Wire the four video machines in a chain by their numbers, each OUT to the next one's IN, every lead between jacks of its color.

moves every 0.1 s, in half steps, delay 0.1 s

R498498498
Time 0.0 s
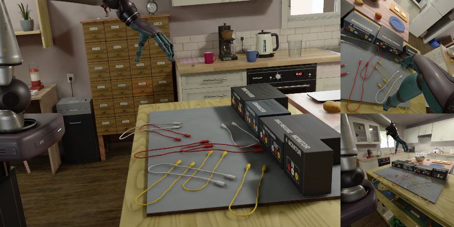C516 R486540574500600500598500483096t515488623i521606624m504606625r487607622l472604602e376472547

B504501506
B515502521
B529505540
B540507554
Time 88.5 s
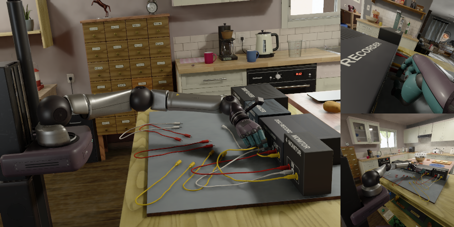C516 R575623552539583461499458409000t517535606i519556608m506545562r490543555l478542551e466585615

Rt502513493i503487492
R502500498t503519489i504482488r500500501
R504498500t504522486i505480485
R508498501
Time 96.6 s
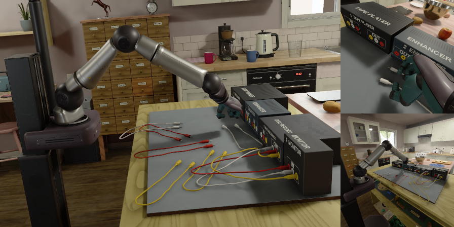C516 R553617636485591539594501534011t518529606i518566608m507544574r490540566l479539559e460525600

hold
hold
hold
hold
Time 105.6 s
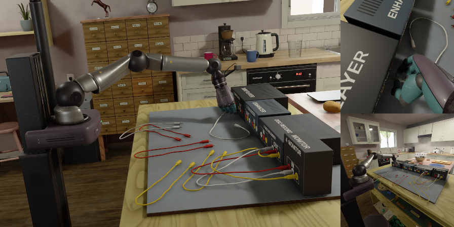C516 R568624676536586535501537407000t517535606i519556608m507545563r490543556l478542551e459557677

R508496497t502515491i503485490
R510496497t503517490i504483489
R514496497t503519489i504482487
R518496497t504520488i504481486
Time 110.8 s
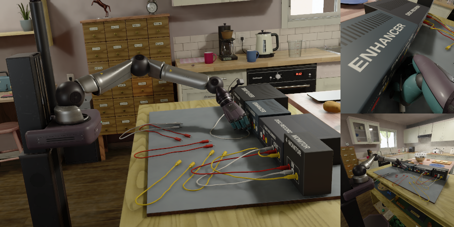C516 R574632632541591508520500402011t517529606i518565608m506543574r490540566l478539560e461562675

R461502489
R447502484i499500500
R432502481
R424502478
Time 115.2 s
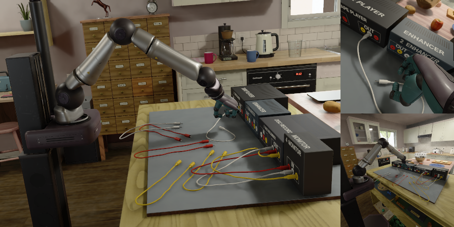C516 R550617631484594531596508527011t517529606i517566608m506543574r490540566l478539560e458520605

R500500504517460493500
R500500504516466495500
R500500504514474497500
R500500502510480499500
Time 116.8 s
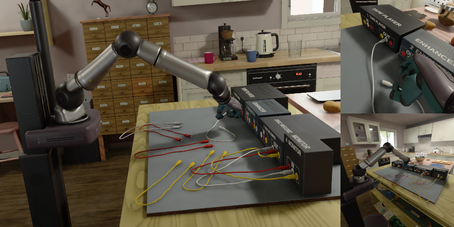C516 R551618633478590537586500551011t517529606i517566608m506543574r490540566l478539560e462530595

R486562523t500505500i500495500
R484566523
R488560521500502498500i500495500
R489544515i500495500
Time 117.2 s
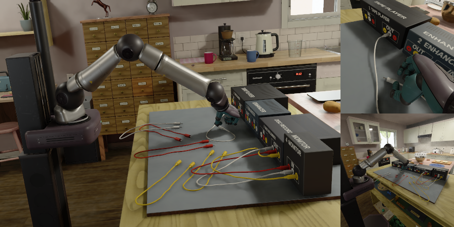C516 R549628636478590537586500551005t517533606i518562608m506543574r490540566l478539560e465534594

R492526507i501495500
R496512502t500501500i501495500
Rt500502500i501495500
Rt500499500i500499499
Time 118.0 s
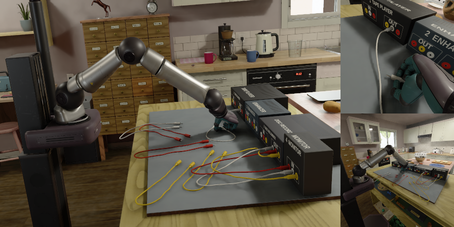C516 R548632638479591537586499551000t518535605i520556607m506543572r490540564l479539558e465535594

Ri501487493m500500497r500500497l501500498
R498500502t501515493m500500497l500500498
R498490500i502487493m500500497r500500497l500500498
R498476500m500500497l500500498
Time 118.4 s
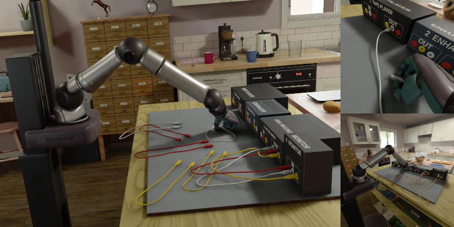C516 R548632638479591537586500551000t518535606i519556607m506543568r490540561l479540555e465535594

R498454498498506502500t502514492m500500497r500501497l500501498
R499440492498514502500t501509495i501491495m500500497l500501498
R501442484496526504500t501506497i501494497m500500497r500501498l500501498
R502454478496536506500i501494497m500501498r500501498
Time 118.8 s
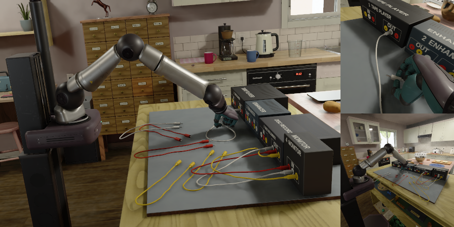C516 R548625637480591537588501547000t518535606i519556608m506544564r490541558l478541552e462529596

R504468476496544506500l500501499
R506476473497548508500m500501499r500502499
R506484473497548508500
R506490473499548508500
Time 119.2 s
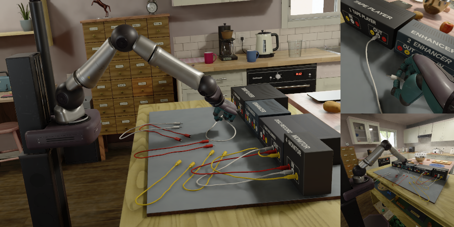C516 R549620633485591539597506523000t518535606i519556608m506545563r490542556l478542551e458522601

R506494473499548508500
R506496473499548508500
R506496473499548508500
R506496473499550508500
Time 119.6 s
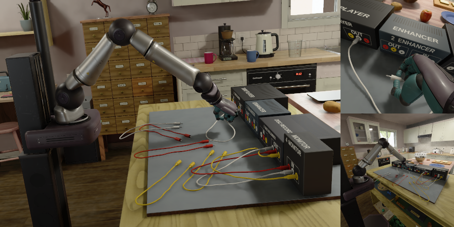C516 R551619629492590542599511496000t518535606i519556608m506545562r490543556l478542551e456518608

R504498474501550510500
R504498474501548510500
R506496473501548508500
R506496473501548508500
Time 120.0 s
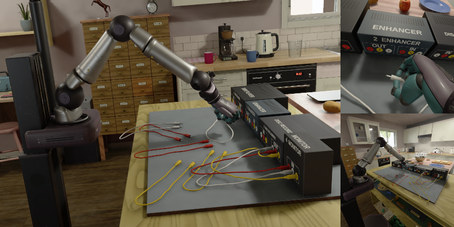C516 R553619625499590543593516468000t518535606i519556608m506545562r490543556l478542551e456516618

R506496473503548508500
R506498473505548508500
R506498473505550508500e510518577
R506496473505550508500
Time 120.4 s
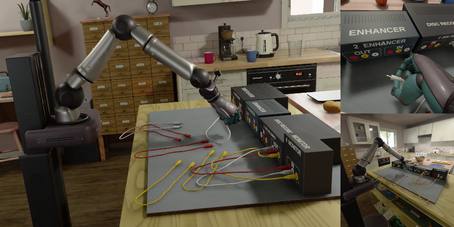C516 R554619620507589544580521444000t518535606i519556608m506545562r490543556l478542551e456517630

R506496473505550508500
R506496473505548508500
R506498473507548508500
R506498473506548506500
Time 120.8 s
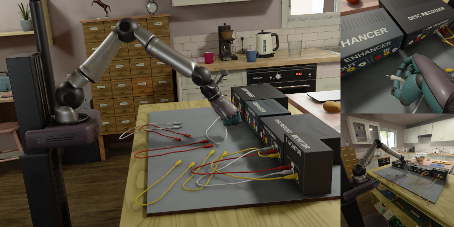C516 R556618616516589543560526424000t518535606i519556608m506545562r490543556l478542551e458521641

R506498473506548506500
R506498473506550504500
R508500473508550503500
R512502475508548503500
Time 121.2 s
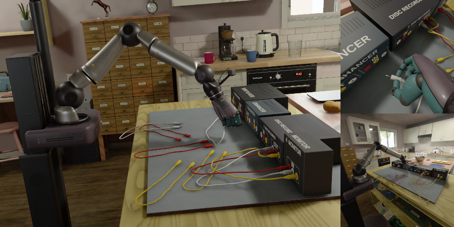C516 R558618612525588541536531412000t518535606i519556608m506545562r490543556l478542551e460527648

R516506475508546503500
R520512476508542501500
R524522480506536502500
R527526486506526500500
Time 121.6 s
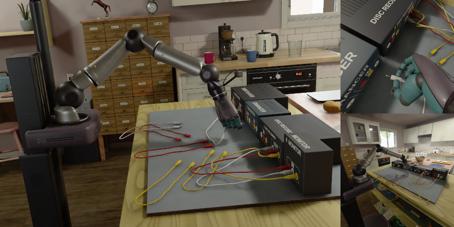C516 R561620608534586537511536407000t518535606i519556608m506545562r490543556l478542551e464534650

R525526490
R520520496502506500500
R510512499
hold
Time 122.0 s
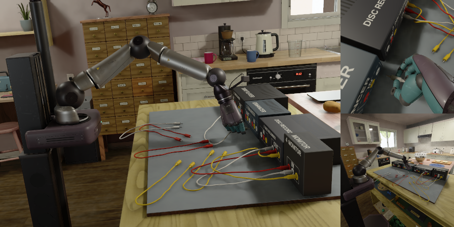C516 R566624606537586536503537407000t518535606i519556608m506545562r490543556l478542551e468540649

hold
hold
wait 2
R498498496
hold
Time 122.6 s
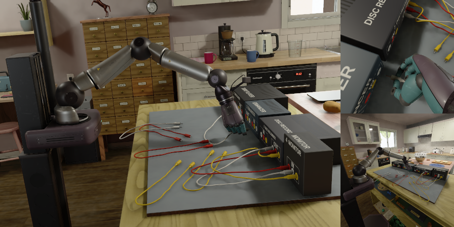C516 R566624607537586536503537407000t518535606i519556608m506545562r490543556l478542551e468540649

hold
hold
R502498498500504498500
R508498497500508496500
R512498497500508494500
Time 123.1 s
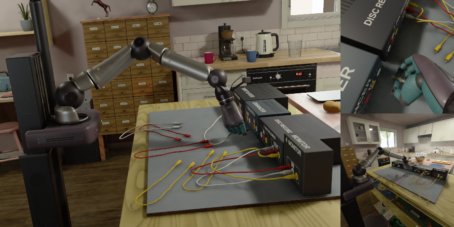C516 R566624606537586535502537407000t518535606i519556608m506545562r490543556l478542551e468540649

R514498499500506494500
R512496499500504496500
R512496499
R514498497
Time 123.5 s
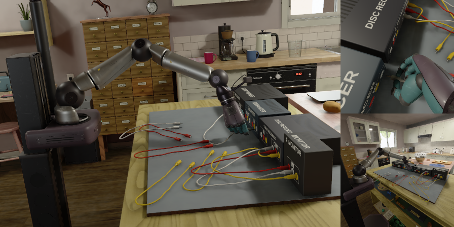C516 R569624606541585534500537407000t518535606i519556608m506545562r490543556l478542551e469542650

R514500497
R514500499
R512498501
hold
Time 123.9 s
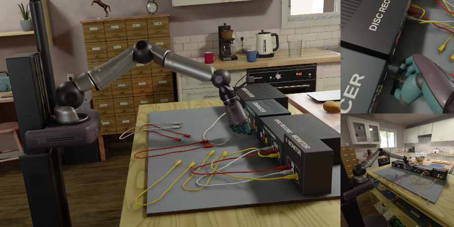C516 R572624606541585534499537407000t518535606i519556608m506545562r490543556l478542551e470544649

hold
Rt502507496
Rt502509495i501492496
Rt502511494i501491495
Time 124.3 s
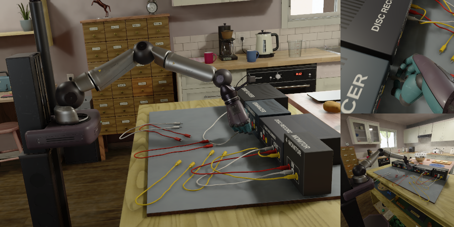C516 R572624606541585534499537407000t517535606i519556608m506545562r490543556l478542551e470544648

R500498498t503512493i502489494
R502498498t503518489i503484490m500500501
R506496500t504521486i504482487
R508496501t503522486i503480486
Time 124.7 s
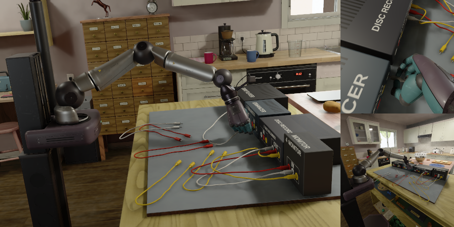C516 R573624606541585534499537407000t518535606i520556608m506545563r490543556l478542551e471545648

R510494501
R514496501m500500499
R518496499
R518496501
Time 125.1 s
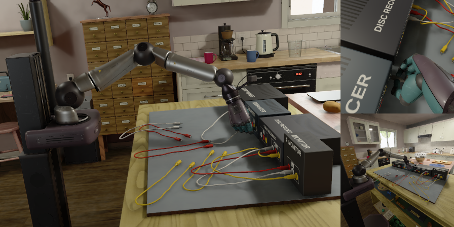C516 R574623607541585533499537407000t517536606i519557608m506545563r490543556l478542551e472546647

R512494501
R510494503
R508496503
R504498502
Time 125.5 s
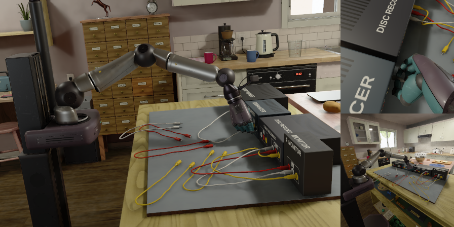C516 R575623607541585533499537407000t516536606i518557609m506545562r490543556l478542551e472547647

R498500498
R496500496
hold
hold
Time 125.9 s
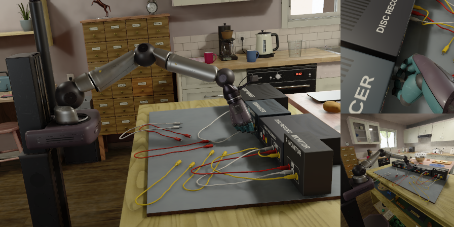C516 R575624607541585534500537407000t516536606i519557609m506545562r490543556l478542551e472546647

hold
Rt504517490i503484490
Rt501506497i501494497
Rt500499500i500501500
R498500498t500497500i500503500
Rt500495500i500505500
hold
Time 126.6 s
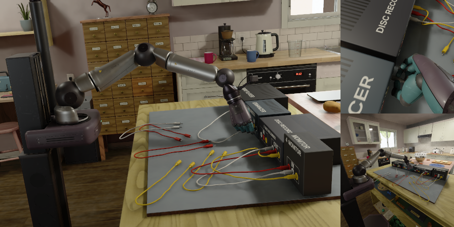C516 R575624606541585534499537407003t516534606i519559609m506545562r490543556l478542551e472546647

Ri499503500
Rt501500500i499502500m500499505r500500503l501498502
R496496498m500499506r500499504l501497503
R494488498i500501499m500500506r500498507l501498505
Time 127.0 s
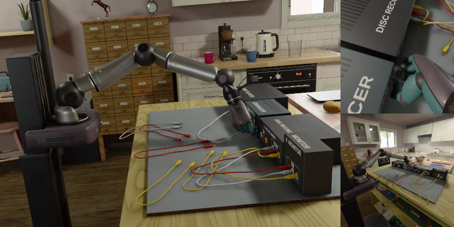C516 R575624607541585534499537407007t517531606i518562609m506544565r490542558l478540552e472546647

R488478499t500498500i499503499m500500506r500499504
R474468498m500500506r499501503
R456464497498500500500i500502500r500500502l500500502
R429468488494498500500r500500502e461448535
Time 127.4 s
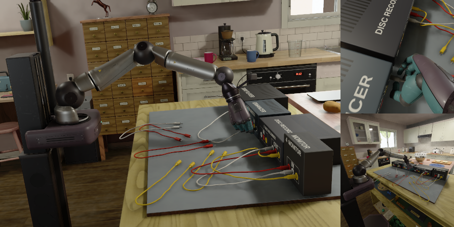C516 R572620606541585534499537407010t517529606i517565608m506544573r490542563l479539556e469541649

R408478479488494499500l500500502
R393490468482490499500r500499501
R389498461476486498500r500499501l500500502
R386504457474484498500r500499501
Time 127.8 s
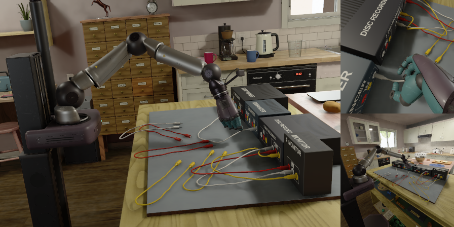C516 R558617603541587529503530405011t517529606i518566608m506544574r490541565l478539559e460531655

R386508453472484498500
R386508453472484498500
R390508455472484498500
R401508460474484496500
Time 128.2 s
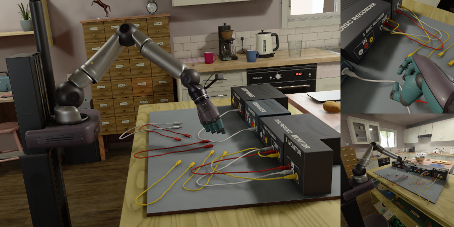C516 R539618594540590519513515402011t517529606i518566608m506544574r490540566l478539560e451522658

R415508465478486496500
R434506473484490497500
R452504480488494499500
R471500488
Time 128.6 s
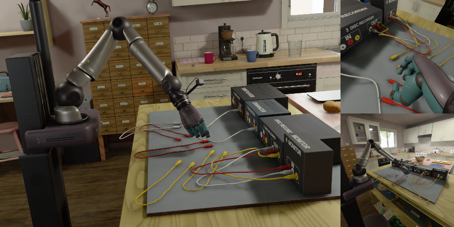C516 R526620588541590511521502402011t517529606i518566608m506544574r490540566l478539560e447517656

R485500493
hold
hold
hold
hold
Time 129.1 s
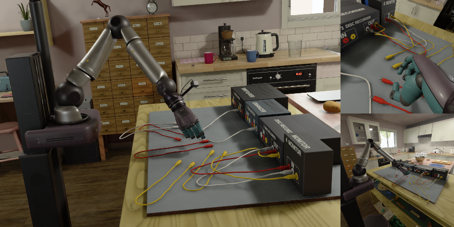C516 R524620587541591509521500402011t517529606i518566608m506544574r490540566l478539560e446517656

R504508500
R510520499
R520538500500498498500
R524550502t500505500i500495500
R524554502
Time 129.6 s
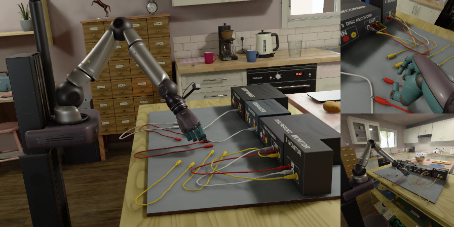C516 R526625587542591509522500402009t517530606i518565608m506544574r490540566l478539560e450520655

R518550503i500495500
R512536501i501495500
R506522500i501495500
Rt501501500i501495500
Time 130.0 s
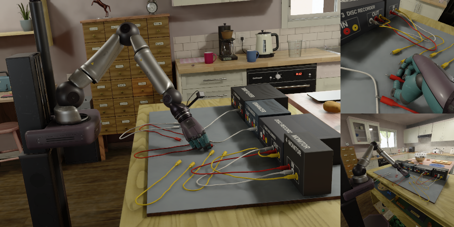C516 R529632588542590509522500403002t517534606i519558608m506544574r490540566l478539560e455525655

Rt501500500i500498499
Rt501506497i501493496m500500498r500500498l501501498
Rt501512494i502489493m500500497r500500497
Rt502514493i503487492m500500497l501500497
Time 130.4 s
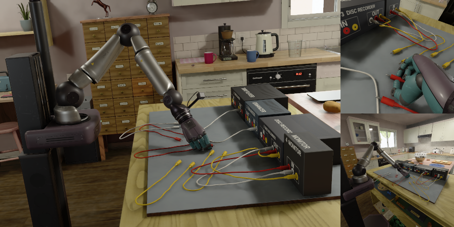C516 R529632588542590509522500402000t518535605i519556607m507544572r490540564l479540558e455525655

Ri503487492m500500497r500500497l501500497
Rt502514493m500500497r500500497
Rm500500497r500500497l500500498
R498498500m500500497r500500497l500500498
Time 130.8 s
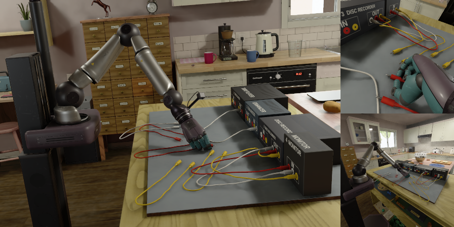C516 R530632588542590509522500403000t518535605i519556607m507544568r490540561l479540555e455525655

R498490500
R498474500i503486492m500500497r500501497l500501498
R500454498t501510496i502490495m500500497l500501498
R516438495502502502500t500505498i501494497m500500497l500501498
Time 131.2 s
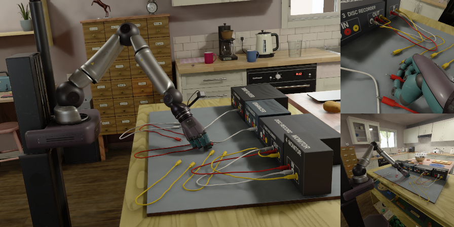C516 R530629588542590509522500403000t518535605i519556607m507544565r490541557l479540553e454524656

R537430487502506502500m500501498r499501499
R567434483504512504500l500501499
R590450475506516504500t501506497r500502499
R608464471508518503500
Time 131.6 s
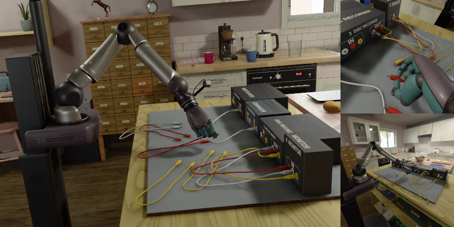C516 R539618586541591509517502401001t517535606i519556608m507545563r490542556l478542551e454526658

R614474469508518503500t501507497i501493496
R614484471508518503500t501508496i502492495
R606500474506516504500t501510495i502490494
R591520479506514502500t501511494i502489493
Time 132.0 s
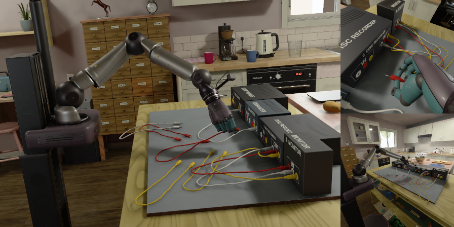C516 R558616582539592509506507400000t517535606i519556607m507545563r490543556l478542551e465539654

R565538485t502513493i502488492
R540544493502504500500t502514492i502486491
R520538496i499487492
R508524499t503510495i499491495
